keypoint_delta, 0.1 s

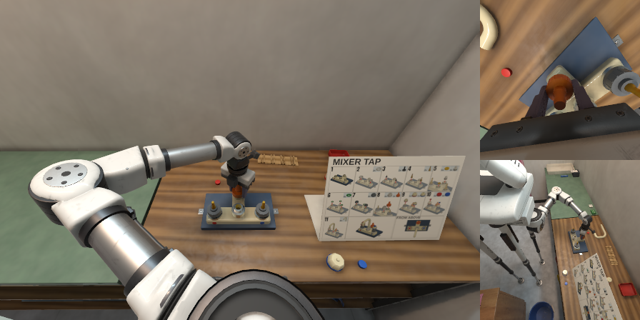R -7 562 403, 0 100 0, 84 0 -54, 45. Base. Head 11 45. Camera 1446, 0 70 71, 100 0 0

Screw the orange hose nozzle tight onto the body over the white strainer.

R500501501500499519500500484 B500500500 E501500
